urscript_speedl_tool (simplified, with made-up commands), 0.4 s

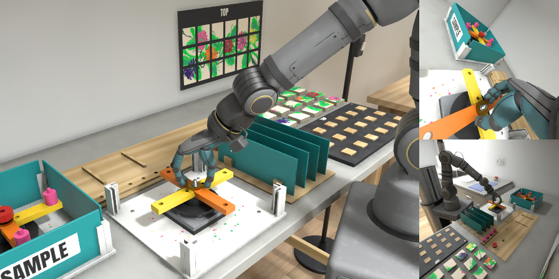R -29 406 660, 0 100 1, -96 0 27, 35, tips 12 15 105, 20 63 105, 5 64 105. Base. Camera 478, 0 43 90, 100 0 0

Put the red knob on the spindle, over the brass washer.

speedl(in_tool([-0.064, 0.010, -0.074, -0.02, 0.01, 0.02]), a=5)
rq_move(124)
set_thumb([0.000, -0.005, 0.000])
set_index([0.000, 0.007, 0.000])
set_middle([0.000, 0.006, 0.001])
set_base([0.000, 0.000, 0.000])
